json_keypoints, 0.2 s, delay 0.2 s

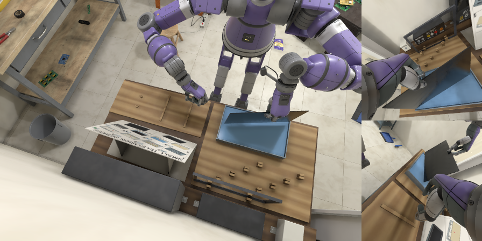R 403 -157 966, 31 1 -95, 2 100 1, 17, tips 17 25 107, 17 69 108, 6 43 74, -10 40 66. L 412 154 1072, -15 -4 -99, -95 -26 15, 0, tips 15 -40 124, 23 -53 125, 6 -52 125, -10 -43 56. Camera 836 -28 1853, -34 -18 -92, -31 95 -7
{"right": {"points": [365.2, -157.8, 1079.9, 402.3, -175.5, 965.7, 403.1, -138.7, 966.2], "thumb": [16.6, 24.6, 106.8], "index": [17.1, 69.4, 107.9], "middle": [5.8, 43.4, 74.0], "ring": [-9.7, 39.9, 65.6]}, "left": {"points": [429.7, 159.5, 1190.9, 402.4, 151.8, 1073.9, 421.5, 156.9, 1070.8], "thumb": [15.2, -39.7, 124.2], "index": [23.4, -53.1, 125.3], "middle": [6.2, -52.2, 125.2], "ring": [-10.0, -42.7, 55.8]}}

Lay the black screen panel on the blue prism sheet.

{"right": {"points": [365.1, -158.0, 1079.7, 402.2, -175.6, 965.5, 402.9, -139.0, 966.0], "index": [16.9, 69.3, 108.2], "middle": [5.7, 43.4, 74.1], "ring": [-9.7, 39.9, 65.7]}, "left": {"points": [424.3, 153.1, 1182.0, 396.6, 147.0, 1065.0, 416.0, 151.0, 1061.9], "thumb": [17.0, -56.5, 117.7], "index": [21.7, -45.4, 122.2], "middle": [5.5, -44.2, 121.1], "ring": [-9.9, -42.8, 55.8]}}
